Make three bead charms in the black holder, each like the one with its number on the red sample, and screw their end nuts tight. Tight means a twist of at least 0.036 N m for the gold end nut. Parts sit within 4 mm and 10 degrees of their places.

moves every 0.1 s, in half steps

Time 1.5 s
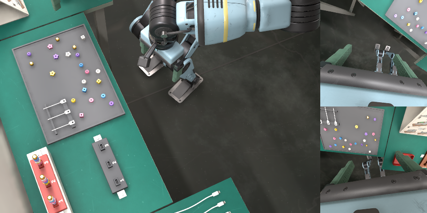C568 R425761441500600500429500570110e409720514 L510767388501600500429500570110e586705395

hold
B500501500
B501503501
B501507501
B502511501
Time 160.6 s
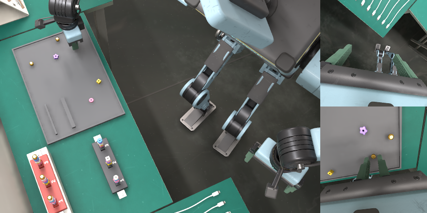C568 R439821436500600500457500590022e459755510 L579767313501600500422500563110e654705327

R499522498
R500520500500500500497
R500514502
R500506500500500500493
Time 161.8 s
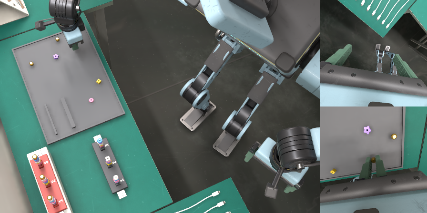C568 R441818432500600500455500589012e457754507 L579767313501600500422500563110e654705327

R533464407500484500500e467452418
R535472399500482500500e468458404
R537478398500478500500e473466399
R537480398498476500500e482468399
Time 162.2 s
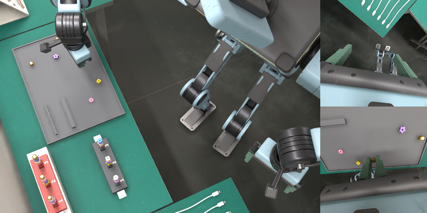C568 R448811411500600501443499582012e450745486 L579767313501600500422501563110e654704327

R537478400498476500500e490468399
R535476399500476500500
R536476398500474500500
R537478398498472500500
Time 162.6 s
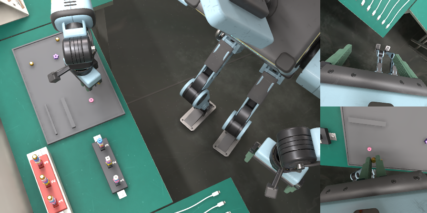C568 R456806388500600501428499569012e449739463 L579767313501600500422501563110e654705327

R537480400498472500500
R535478399500474500500e524482403
R536480398500474500500
R536482398498474501500
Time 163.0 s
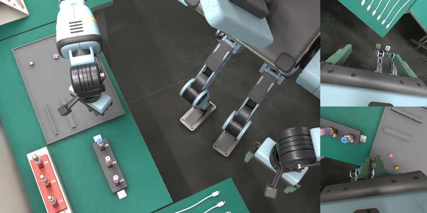C568 R464801366500600501415500553012e454736441 L579767313501600500422501563110e654705327

R537490398498474501500
R537496398498476500500
R537502398500480500500
R536504398500482502500
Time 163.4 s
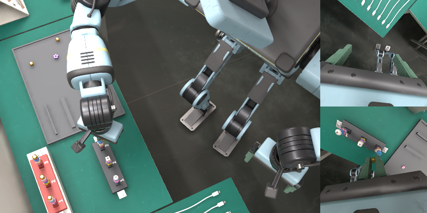C568 R472800343501600501407500537012e465739419 L579767313501600500422501563110e654705327

R535504401498484501500
R531504409498486501500
R524504426500492502500
R517502447
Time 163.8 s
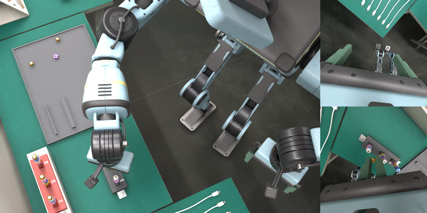C568 R478801325501600500404500527012e483744400 L579767313501600500422501563110e654705327

R507502471
hold
R498500500
hold
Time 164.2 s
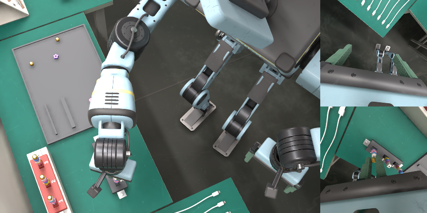C568 R480801320500600500404500527012e488746396 L579767313501600500422500563110e654705327

R500500500
R500506502
R499512506
R499514504
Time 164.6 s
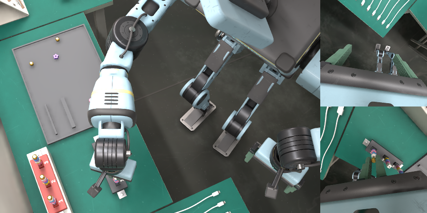C568 R480803320500600500404500527012e487746396 L579767313501600500422500563110e654705327

R500512502
R500512500
R500512500
R500508500
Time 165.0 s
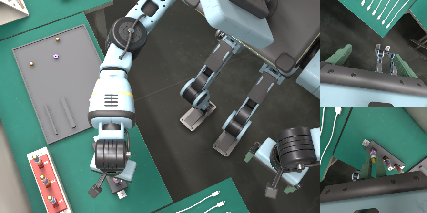C568 R480805320500600500404500527012e486748397 L579767313501600500422500563110e654705327

hold
hold
R500502500500542500500
R500502500500586500500e502494499
R500502500500602500500
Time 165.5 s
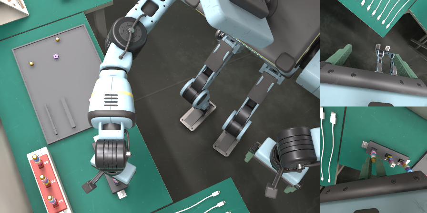C568 R480805320500600500412500548012e487747397 L579767313501600500422500563110e654705327

R500502500500604500500
R500502500498604500500
R500502500498602500500
R498502500500602498500
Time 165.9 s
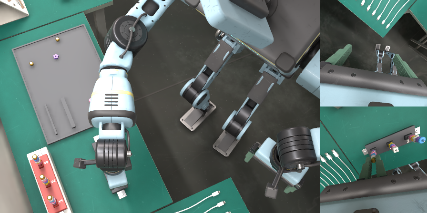C568 R480805320499600500472500596012e486746397 L579767313501600500422500563110e654705327

R499502498500602498500e509492498
R500502498500602500500
R500502500500604500500
R500502500498604500500
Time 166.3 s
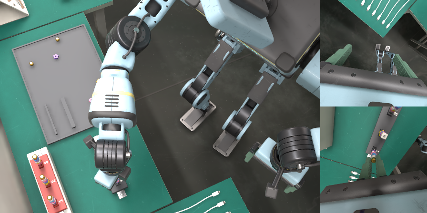C568 R480805320500600500557500582012e488745396 L579767313501600500422500563110e654705327

R500502500498602500500
R500502500500602500500
R500502500500602500500
R500502498500602500500
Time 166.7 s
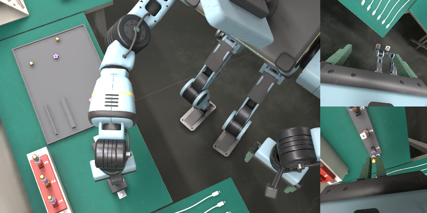C568 R480805320500600500596500528012e487744397 L579767313501600500422500563110e654705327

R500502500500604500500
R500502500500604500500
R500502500500602500500
R500502500500602500500
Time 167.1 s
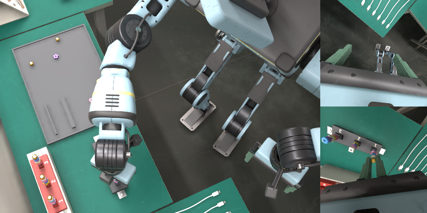C568 R480805320500600500582500443012e488743396 L579767313501600500422500563110e654705327

R500502500500602500500e507490498 Le498500500
R500502498498602500500
R500502498498602500500
R500502500500602498500
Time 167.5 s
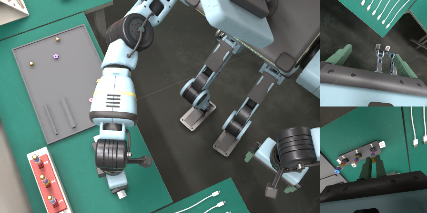C568 R480805320500600500519500402012e489741396 L579767313501600500422500563110e654705327

R500502500500604498500
R500502500500604500500
R500502500500602500500
R500502500500602500500
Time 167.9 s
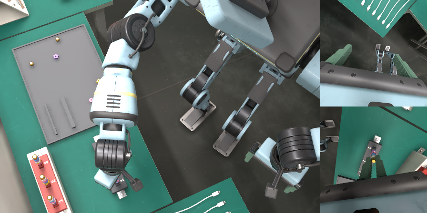C568 R480805320500600500443500418012e490740396 L579767313501600500422500563110e654705327

R500502498498600500500
R500502498498592500500
R498502500500578498500
R498500500500546498500
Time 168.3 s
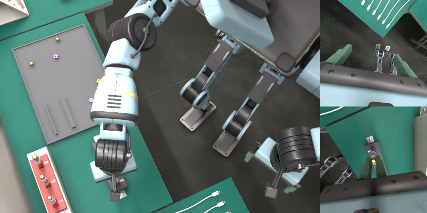C568 R480805320500600500404500473012e491740395 L579767313501600500422500563110e654705327

hold
hold
hold
R500502500500500502510
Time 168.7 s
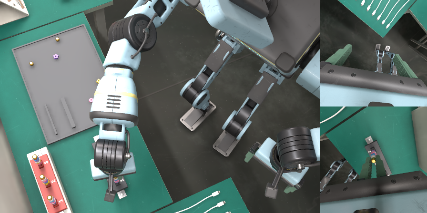C568 R480805320500600500402500479012e491740395 L579767313501600500422500563110e654705327

R500502500500500502505
R500500500500500500500
hold
R500500500500476500500
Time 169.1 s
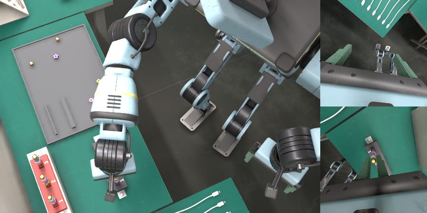C568 R480805320500600500403500477017e491739396 L579767313501600500422500563110e654705327

R500500502500432500500
R500500502500402500500
R500498500500394500500
R502500500500394500500
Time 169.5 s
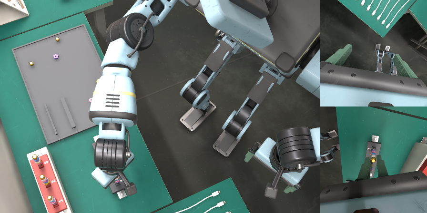C568 R480805320500600500442500418017e489740396 L579767313501600500422500563110e654705327

R500500500500394502500
R500500500500392502500
R500500500502392500500
R500500500502394500500
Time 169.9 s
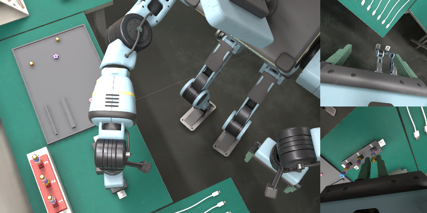C568 R480805320500600500520500402017e488742396 L579767313501600500422500563110e654705327

R500500498500394500500
R500502500500392500500
R500502500500392502500
R500500500500394500500
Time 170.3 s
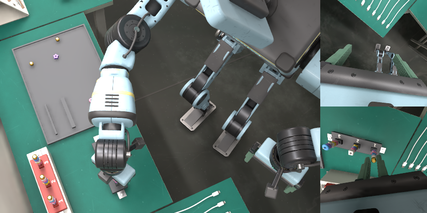C568 R480805320500600500585500448017e488744397 L579767313501600500422500563110e654705327

R500500500500394500500
R500500500500392500500
R500500500500392500500
R500500500500394500500
